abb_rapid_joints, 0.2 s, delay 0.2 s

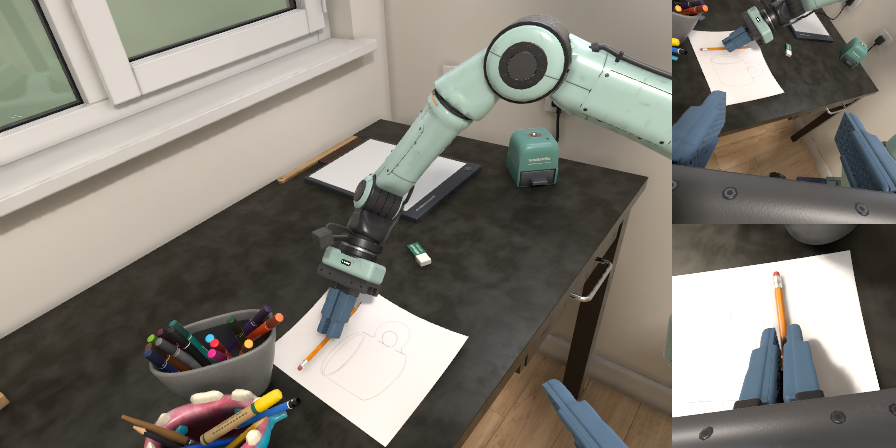R joints 20 44 -10 84 61 45 53, 491 -286 19, 46 55 -69, 77 -64 0, 8. L joints 4 15 -3 101 49 74 81, 362 83 289, 0 -91 -41, -92 -15 35, 94. Torso joints 291. Camera 424 243 576, 5 -83 -56, -99 3 -13
T_ROB_R: MoveAbsJ [20.2,43.7,-10.4,83.9,60.5,45.4,52.5], vmax, fine, tool0;
T_ROB_R: g_MoveTo 8.0;
T_ROB_L: MoveAbsJ [4.4,14.8,-2.7,101.2,49.4,74.4,81.0], vmax, fine, tool0;
T_ROB_L: g_MoveTo 94.0;
Set_torso [291.0];

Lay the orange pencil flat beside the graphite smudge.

T_ROB_R: MoveAbsJ [19.8,42.5,-10.6,84.8,60.2,45.6,53.1], vmax, fine, tool0;
T_ROB_R: g_MoveTo 3.2;
